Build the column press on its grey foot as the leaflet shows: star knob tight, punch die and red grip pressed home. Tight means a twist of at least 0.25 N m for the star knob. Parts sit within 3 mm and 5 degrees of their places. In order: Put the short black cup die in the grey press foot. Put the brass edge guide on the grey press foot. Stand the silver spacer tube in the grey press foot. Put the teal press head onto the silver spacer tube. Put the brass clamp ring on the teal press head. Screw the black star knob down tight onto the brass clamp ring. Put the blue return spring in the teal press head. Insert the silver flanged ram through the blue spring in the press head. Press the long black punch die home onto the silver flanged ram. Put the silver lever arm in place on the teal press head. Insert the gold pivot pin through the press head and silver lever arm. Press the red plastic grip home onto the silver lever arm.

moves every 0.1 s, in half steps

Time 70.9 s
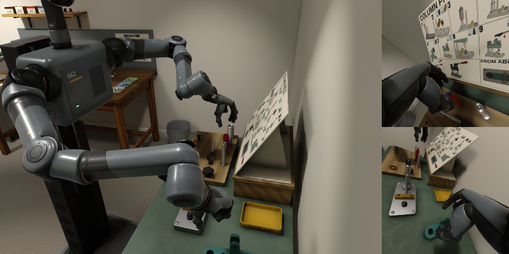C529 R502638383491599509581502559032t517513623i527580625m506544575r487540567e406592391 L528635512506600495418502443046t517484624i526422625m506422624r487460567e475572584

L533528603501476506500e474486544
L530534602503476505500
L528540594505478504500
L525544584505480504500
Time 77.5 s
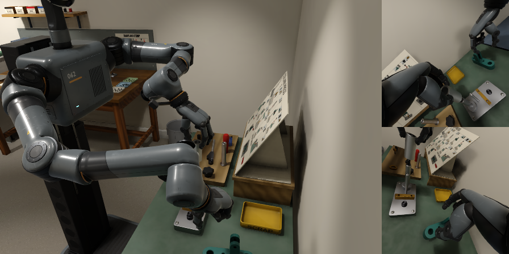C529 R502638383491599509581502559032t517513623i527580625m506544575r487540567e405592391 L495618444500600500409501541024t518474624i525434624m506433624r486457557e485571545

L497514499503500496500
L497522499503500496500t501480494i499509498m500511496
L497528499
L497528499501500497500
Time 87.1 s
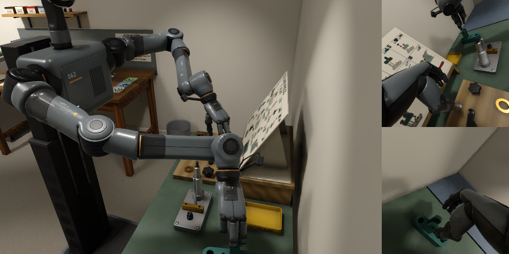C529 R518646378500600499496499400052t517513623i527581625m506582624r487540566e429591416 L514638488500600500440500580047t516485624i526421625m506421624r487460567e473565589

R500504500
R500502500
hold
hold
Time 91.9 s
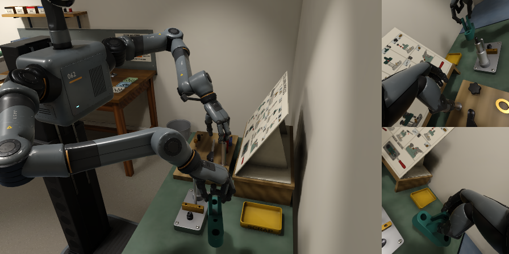C529 R507632397507600497600494507027t517523623i525567624m506566625r487542556e391586382 L514638488500600500440500580047t516485624i526421625m506421624r487460567e473565589

R490480515500460500500
R491480516497462499500e499476494
R488482516497462499500
R490480515500462500500
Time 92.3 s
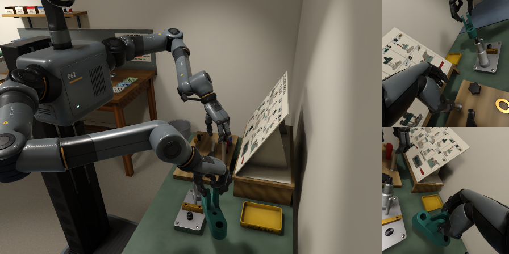C529 R505629401508600498593493535027t517523623i525567624m506566625r487542556e391581381 L514638488500600500440500580047t516485624i526421625m506421624r487460567e473565589

R490480515500462500500
R491480516497460499500
R491482516497460499500
R491482516498462501500
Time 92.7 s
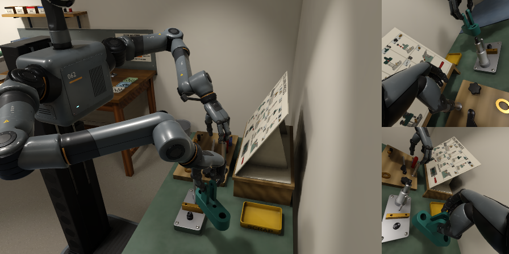C529 R504626404509600499579494561027t517523623i525567624m506566625r487542556e393580381 L514638488500600500440500580047t516485624i526421625m506421624r487460567e473565589

R491482514498464501500
R494486510500476500500
hold
hold
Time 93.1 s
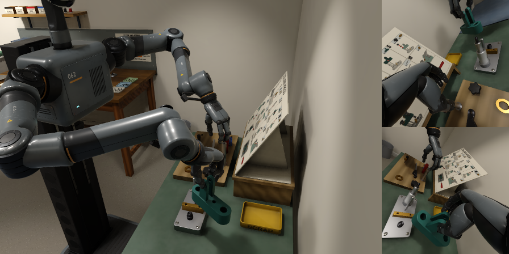C529 R503624406508600501570494571027t517523623i525567624m506566625r487542556e395580382 L514638488500600500440500580047t516485624i526421625m506421624r487460567e473565589

hold
hold
hold
R497494499
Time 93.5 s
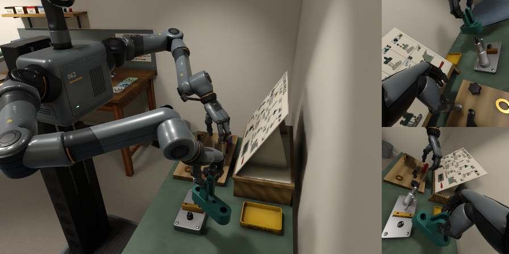C529 R503624406508600501570494571027t517523623i525567624m506566625r487542556e395580382 L514638488500600500440500580047t516485624i526421625m506421624r487460567e473565589

hold
hold
hold
R495490507497484499500
R491484514497468499500
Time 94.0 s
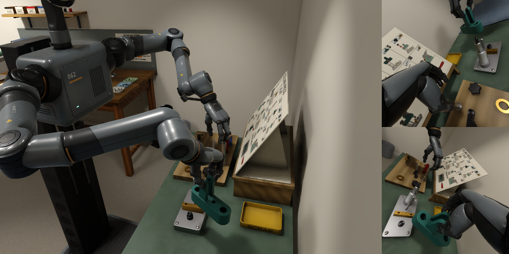C529 R502624405508600500569494572027t517523623i525567624m506566625r487542556e396580382 L514638488500600500440500580047t516485624i526421625m506421624r487460567e473565589

R491478516499462498500
R491480516497460499500
R491480516497460499500
R491480516498462501500e530488513
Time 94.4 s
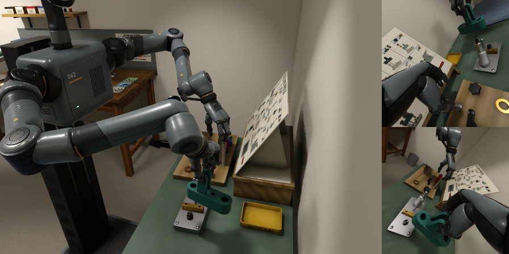C529 R500620409509600501542495591027t517523623i525567624m506566625r487542556e401580385 L514638488500600500440500580047t516485624i526421625m506421624r487460567e473565589

R491480514498462501500e528486514
R491480514500462500500e529490516
R490480515500462500500e532490517
R490480515498462501500e530488518
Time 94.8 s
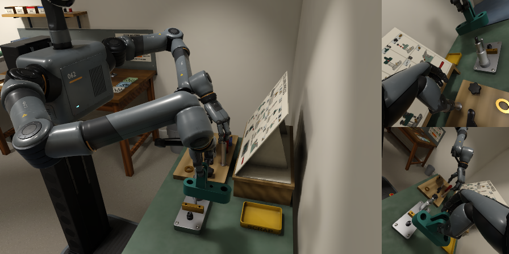C529 R499617412508600503515496599027t517523623i525567624m506566625r487542556e407578388 L514638488500600500440500580047t516485624i526421625m506421624r487460567e473564589

R491480516497460499500e531488520
R491480516497460499500e532490521
R490480515498462501500e529486521
R490480515498462501500e530488522
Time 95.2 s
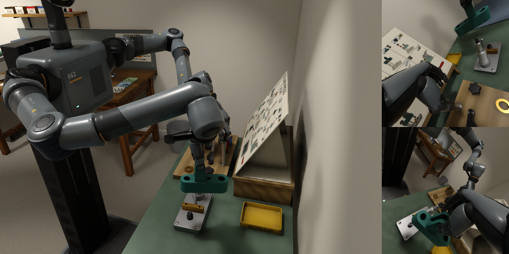C529 R497614415507600504485497599027t517523623i525567624m506566625r487542556e414575392 L514638488500600500440500580047t516485624i526421625m506421624r487460567e473565589

R490480515500462500500e528486522
R490480515500462500500e528482522
R490482515497462499500
R490482515497462499500e525482521
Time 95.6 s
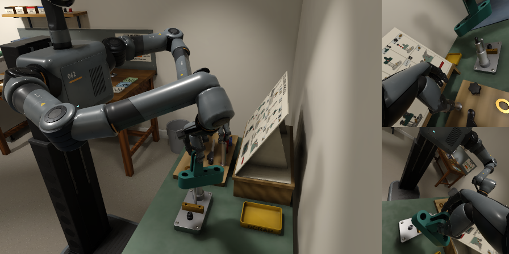C529 R495611418505600505457498590027t517523623i525567624m506566625r487542556e419572397 L514638488500600500440500580047t516485624i526421625m506421624r487460567e473564589

R490480515498462501500e522468520
R491482516500460500500e522460520
R490482515500460500500e519456519 Le498502501
R489484513498462501500e515456519
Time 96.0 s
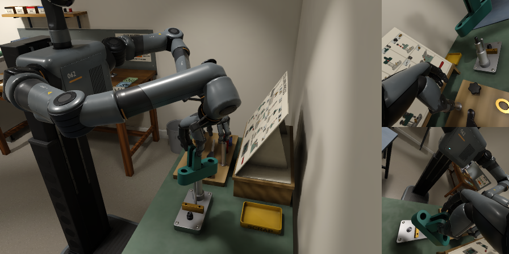C529 R493608422504600506433498574027t517523623i525567624m506566625r487542556e424565401 L514639488500600500440500580047t516485624i526421625m506421624r487460567e473564589

R491482512497462499500e515460519
R491484514499462498500e513460520
R490490515500462500500e512456523
R491490512500462500500e513452525
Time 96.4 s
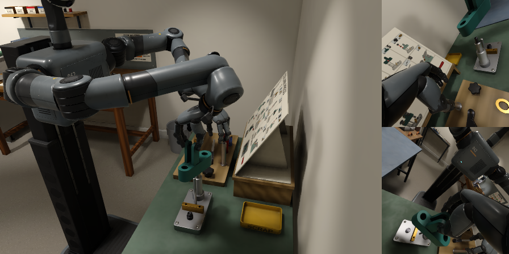C529 R491605424502600506414499552027t517523623i525567624m506566625r487542556e427556405 L514638488500600500440500580047t516485624i526421625m506421624r487460567e473564589

R492496511498462501500t502530490i499486496r500501500e510460527
R492502511497464499500e510470522
R493510508499470498500e507486512
R496516505500476500500e505500509
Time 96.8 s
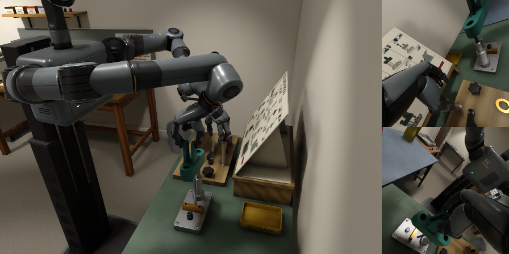C529 R490607427501600505404499527027t516523623i525567624m506566625r486543556e429550410 L514638488500600500440500580047t516485624i526421625m506421624r487460567e473564589

R496516502500486500500e505504504
R498512501500494500500e501504502
R498504501e500502500
hold
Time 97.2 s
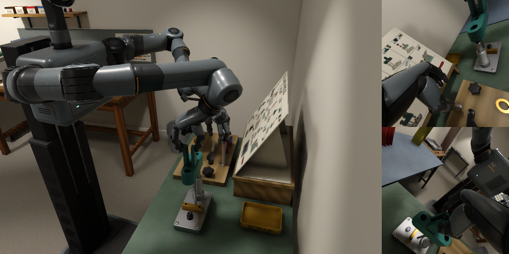C529 R489610427500600506402499521027t516523623i525567624m506566625r486543556e429551410 L514638488500600500440500580047t516485624i526421625m506421624r487460567e473564589

hold
hold
R499496498503502501500
R501496497505502502500
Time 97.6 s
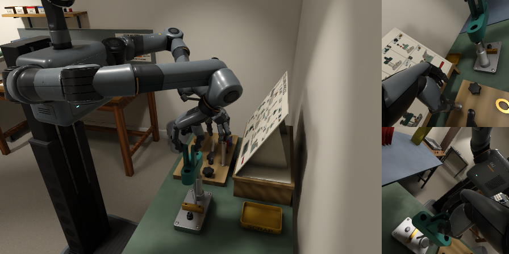C529 R489610427499600507402498522027t516523623i525567624m506566625r486543556e430551410 L514638488500600500440500580047t516485624i526421625m506421624r487460567e473564589

R503500496507502501500e505500504
R502506495508504502500
R502512495508504502500t504530490e508508507
R500516496507502501500e507508505
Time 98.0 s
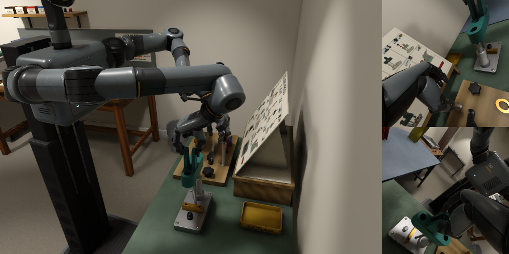C529 R490613426498599513403495523027t516523623i525567624m506566625r486543556e431553412 L514638488500600500440500580047t516485624i526421625m506421624r487460567e473564589

R501518497503502501500e505508504
R499516498e504506503
R498512501
R498510501
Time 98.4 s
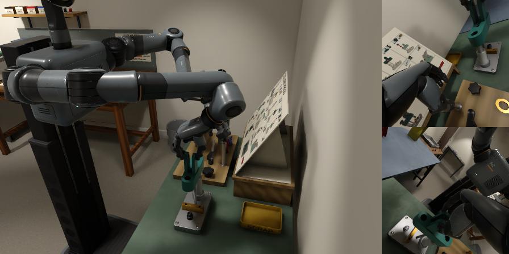C529 R490617426497599513403494524027t516523623i525567624m506566625r486543556e431555412 L514638488500600500440500580047t516485624i526421625m506421624r487460567e473564589

R498504501
R499500498
hold
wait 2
R498498501
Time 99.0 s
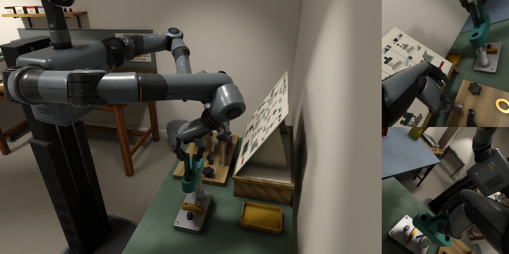C529 R490618426497599513403494524027t516523623i525567624m506566625r486543556e431555412 L514638488500600500440500580047t516485624i526421625m506421624r487460567e473564589

R498500501
R500504500
R500506500
R498510501502500499500t505530490
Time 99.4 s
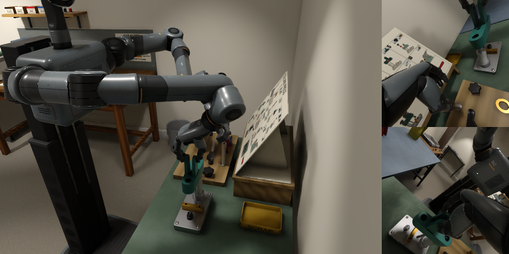C529 R490619426497599513403494524027t516523623i525567624m506566625r486543556e431556412 L514638488500600500440500580047t516485624i526421625m506421624r487460567e473564589

R498514501
R498516501
R501516502
R501514502
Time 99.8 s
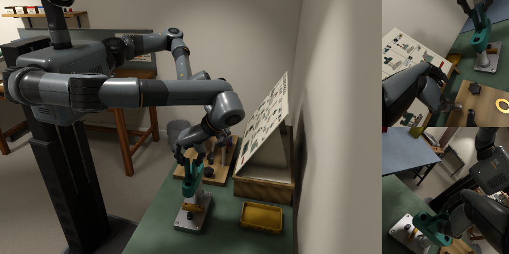C529 R490623426498599514403494524027t517523623i525567624m506566625r486543556e432558413 L514638488500600500440500580047t516485624i526421625m506421624r487460567e473564589

R498512501
R498508501
R500504500
hold
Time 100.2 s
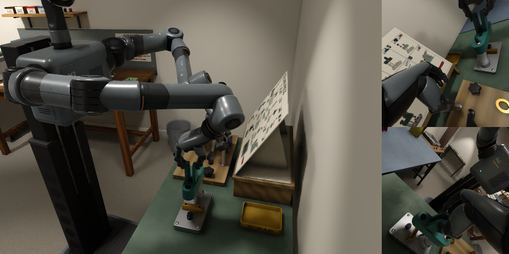C529 R490626426497599514403494524027t517523623i525567624m506566625r486543556e432560413 L514638488500600500440500580047t516485624i526421625m506421624r487460567e473564589

hold
hold
R499500498t502516496i500493498m500491496
R499502498t499500500i500499500m500499500
Rt500499500i500501500m500501500
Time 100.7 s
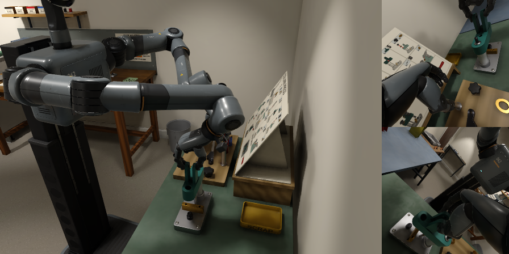C529 R490626426498599514403494524028t517523623i525568625m506567625r486543556e432560413 L514638488500600500440500580047t516485624i526421625m506421624r487460567e473564589

Rt500498500i500501500m500501500
Rt501499500i500502500m500502500
Rt500498500i500503500m500502500
Rt500493500i501508500m500510499r500499504
Rt500492500i501510500m500511499r500497506
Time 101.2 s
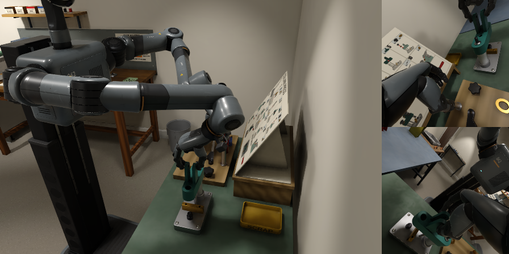C529 R490626426498599514403494524035t517519623i526572625m506570626r486543556e432560413 L514638488500600500440500580047t516485624i526421625m506421624r487460567e473564589

Rt500495500i501507500r500497507
Rr500499505
Rr500500504
hold
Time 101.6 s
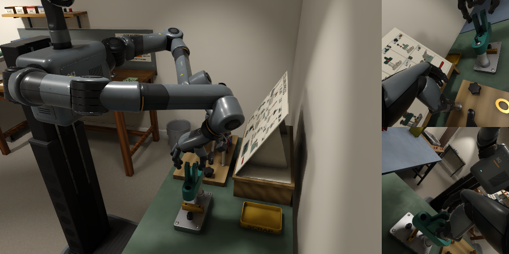C529 R490626426498599514403494524050t517513623i527580625m506580625r487540565e432560413 L514638488500600500440500580047t516485624i526421625m506421624r487460567e473564589

Rr500500502
Lt500503500i500496501m500504499
Lt500511501i501487502m500520488
Lt500521500i502479500m500532470
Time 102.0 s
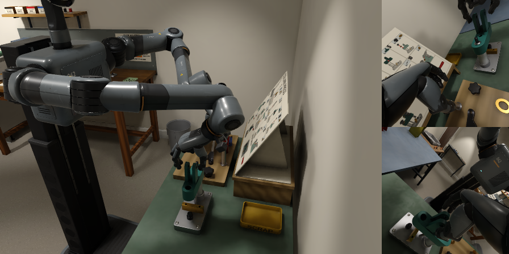C529 R490626426498599514403494524050t517513623i527580625m506580625r487540567e432560413 L514638488500600500440500580052t516492624i527412626m506435617r487460567e473564589

Lt501523498i502480498m500528461
Lt501517497i502487497m500515468
Lm500502482
Lm500501491
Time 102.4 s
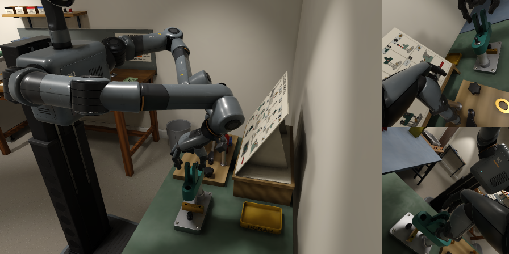C529 R490626426498599514403494524050t517513623i527580625m506580625r487540567e432560413 L514638488500600500440500580069t517512622i529396624m506456580r487460567e473564589

Li500499500m500500495
hold
R500496500 L496504497t500488502i499511502
R498488501 L491514496t500483500i499517500
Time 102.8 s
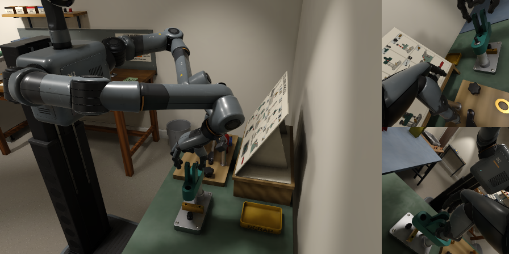C529 R490626426498599514403494524050t517513623i527580625m506580625r487540567e432560413 L514639487500600500440500580062t517507623i528401625m506456575r487460567e473564589

R498476501 L478528494t500483497
R500464500e498476501 L465542489t500487490i499510492
R491460496t500497500i500503500m500503500 L448556487t500489486i499511486
R473462487501500497500 L433568490501500502500t500493496i500505498
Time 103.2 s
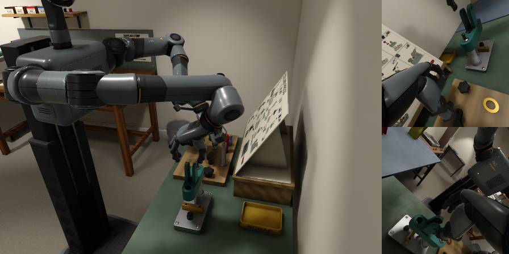C529 R489618426498599514403495524053t517512624i527581625m506582625r487540567e431555411 L505649485500600500440500580033t517488612i527420615m506456575r487460567e473570588

R450480475502500495500m500502500 L425572495499500503500t500494500i500507499m500500497r500500498
R430508463502500492500 L423570501t500499496i500502494m500500499r500501500
R423536450e432492428 L432564505t500498498i500503497r500500499
R429558445e444504446 L449556507500502500500t500493498i500505499m500500498r500500498
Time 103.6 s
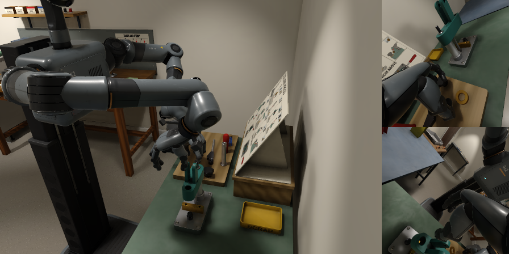C529 R474622417503599515403499524056t517511623i527583625m506583625r487540567e417551396 L489663486499600500441499581028t517484611i527423613m506456574r487460566e471582589

R441570445500502504500e461520462 L471542504t500501499i500498499m500500501r500500501
R451574451499500507500e472524474 L488530502t500498499i500502497m500501500r500500501
R459564463499500507500 L496518500t501495498i500506496m500500498r500499498
R467546477498500505500 L498508501t500503500i500497500m500500501r500500501
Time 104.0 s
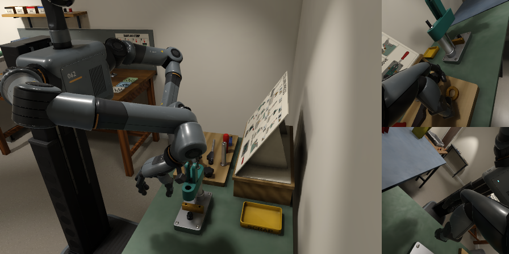C529 R464636407499599514403495524056t517511623i527583625m506583625r487540567e411555390 L486669486498600500441499581021t518480609i526428610m506456572r487459564e469587589

R481524490500498504500 Lt500498498i500502497m500499500r500500499
R491508496499498503500 Lt499506499i500495499m500500503r500500502
R497502499 Lr500500501
hold
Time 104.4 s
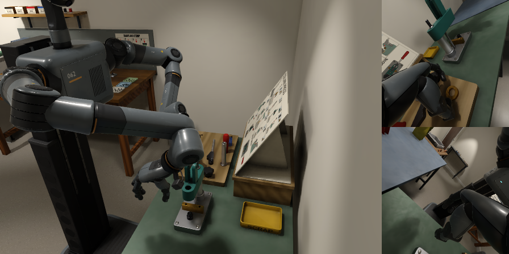C529 R462638407497599514403494523056t517511623i527583625m506583625r487540567e410557389 L486669486498600500441499581028t517485608i527423609m506456575r487460566e469587589

Li500498500
R500500500
hold
hold
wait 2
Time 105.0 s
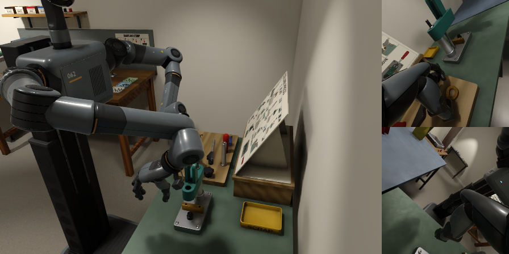C529 R462638407497599514403494523056t517511623i527583625m506583625r487540567e410557389 L486669486498600500441499581030t517486608i527422609m506456575r487460566e469587589

R500500500
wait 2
L500504500
L500510500
L500518500
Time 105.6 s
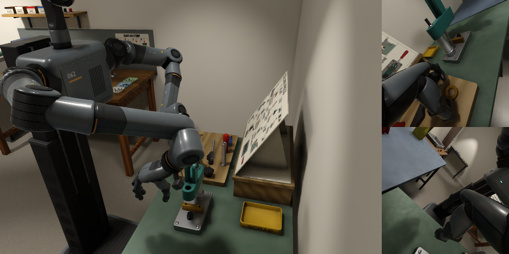C529 R462638407497599514403494523056t517511623i527583625m506583625r487540567e410557389 L486670486498600500441499581030t517486608i527422609m506456575r487460566e469588589

L498522501
L498524501499500498500
L500526500t500498499i500503500
L500520500t500495499i499505500
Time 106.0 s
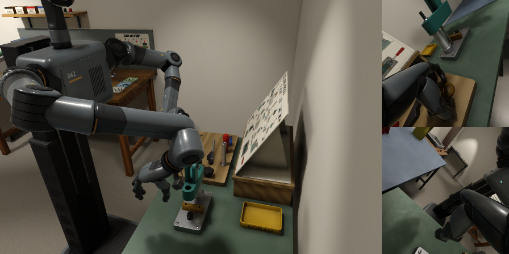C529 R462638407497599514403494523056t517511623i527583625m506583625r487540567e410557389 L486676486499600500441500581028t517485608i527423609m506456575r487460566e468591588

L500512500
Lt500495500i499505500
R500500500 L500502500i499505500
Li499505500
Lt500502500i500501500
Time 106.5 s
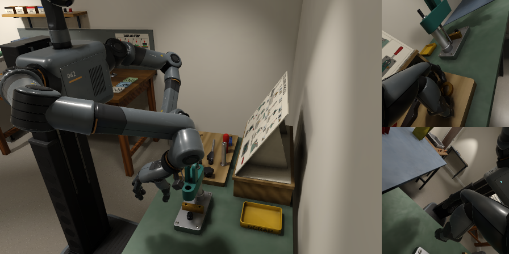C529 R462638407497599514403494523056t517511623i527583625m506583625r487540567e410557389 L486677486499600499441500581020t517480608i526429609m506456575r487460566e468593588

Lt501499499i500503498m500500499r500500499
Lt501496499i500504498m500500497r500500497
L500500500t501494499i500505498
Lt500494499i499506498m500500497r500500497
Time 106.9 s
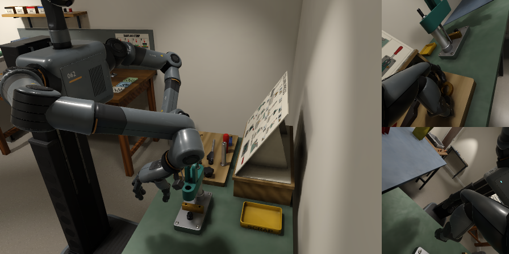C529 R462639407497599514403494523056t517511623i527583625m506583625r487540567e410557389 L486677486499600500441500581020t517479607i526430608m506456573r487460564e468593588

Lm500500497r500500497
Lm500500497
Lt501494499m500500497r500500497
L500494500m500500497
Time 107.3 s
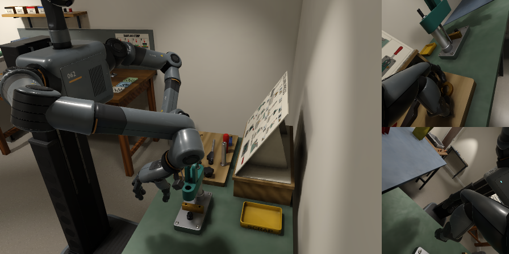C529 R462639407497599514403494523056t517511623i527583625m506583625r487540567e410557389 L486677486499600500441500581019t517479608i526430608m506456569r487460560e468593588

L502486499498498501500i499506499m500500497r500499497
L503472494497494499500
L503456485499492498500m500500497r500499498
L505438472499486498500e516484487
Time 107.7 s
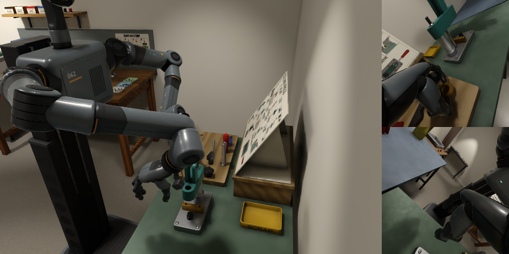C529 R462638407497599514403494523056t517511623i527583625m506583625r487540567e410557389 L487670484500600499437501578019t517479608i526430609m506456565r487459558e468591588

R500500500 L509424461496480497500e521482480
L514416449495476498500m500499499r500499499e525488466
L519412442496472500500e530490454
L521408438496470502500e533488443
